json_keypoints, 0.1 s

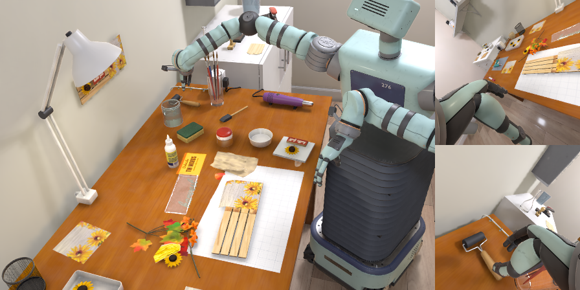R 357 -748 114, 9 -15 -98, -82 -58 1, 34, tips 13 16 105, 18 63 105, 4 62 105. L 515 76 200, 0 0 -100, -100 0 0, 81, tips 13 10 103, 18 -89 104, 3 -89 105. Base. Camera 1267 521 959, -51 -61 -61, -72 69 -9
{"right": {"points": [346.2, -730.2, 232.0, 379.5, -732.4, 113.6, 335.3, -763.5, 114.1], "thumb": [13.0, 15.9, 104.6], "index": [17.5, 63.1, 105.2], "middle": [3.6, 62.3, 105.3]}, "left": {"points": [515.7, 75.9, 319.5, 465.1, 76.2, 199.6, 565.7, 76.3, 199.4], "thumb": [12.8, 10.3, 103.3], "index": [17.8, -89.0, 104.3], "middle": [3.4, -89.5, 105.3]}, "base": [0.0, 0.0, 0.000]}

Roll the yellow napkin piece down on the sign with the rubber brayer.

{"right": {"points": [337.9, -743.6, 203.1, 372.7, -754.0, 85.6, 324.9, -778.0, 85.8], "thumb": [12.9, 16.2, 104.6], "index": [17.5, 63.2, 105.2], "middle": [3.6, 63.1, 105.4]}, "left": {"points": [515.7, 76.0, 319.4, 465.0, 76.2, 199.6, 565.6, 76.3, 199.3]}}
